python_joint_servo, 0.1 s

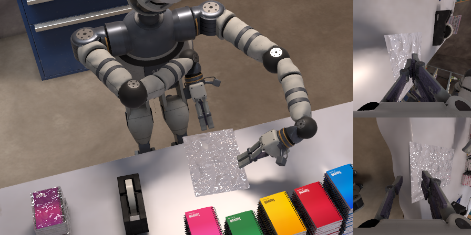R joints 107 -14 80 115 56 101 46, 292 116 31, 59 7 -80, 80 -14 58, 46. L joints 103 35 80 43 151 86 -9, 516 171 67, -14 -80 -59, -10 -58 81, 0. Torso joints 410. Camera 1585 -262 1576, -65 14 -75, 27 96 -5
right.servo_j([1.872, -0.247, 1.401, 2.013, 0.980, 1.759, 0.804])
right.gripper.move(0.046)
left.servo_j([1.804, 0.606, 1.391, 0.751, 2.642, 1.501, -0.161])
left.gripper.move(0.000)
torso.move(0.410)

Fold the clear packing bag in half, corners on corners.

right.servo_j([1.870, -0.247, 1.400, 2.011, 0.980, 1.757, 0.803])
left.servo_j([1.802, 0.609, 1.392, 0.755, 2.644, 1.497, -0.160])
